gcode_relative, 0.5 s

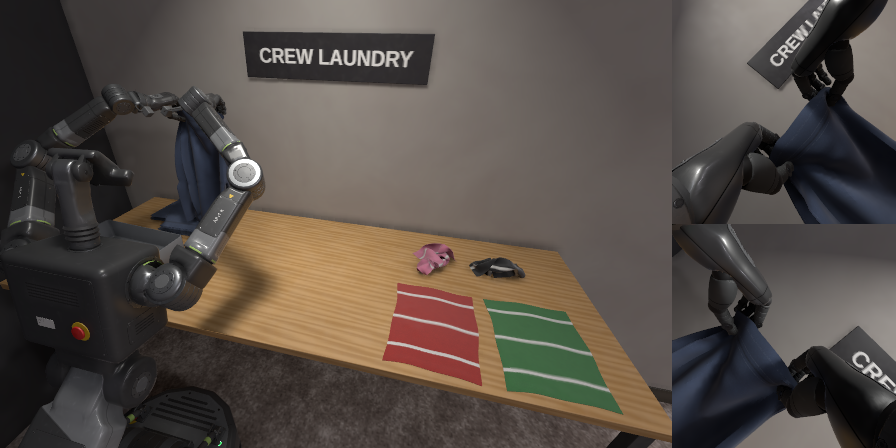R 649 -15 494, 64 8 -76, 67 42 61, 0, tips 16 48 120, 18 62 126, 3 59 125, -13 54 122, -28 55 109. L 647 118 489, 65 -6 -76, -69 39 -61, 1, tips 18 -46 121, 23 -63 126, 4 -60 125, -13 -55 121, -27 -57 109. Base. Camera -389 -720 733, 85 19 -50, 23 -97 2

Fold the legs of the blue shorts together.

T1 G91 G1 X0.0 Y0.6 Z0.0
T2 G91 G1 X0.0 Y0.6 Z-0.1 A0.0 B0.0 C0.0 S0.0
M100 (base) -2.3 116.7 0.0
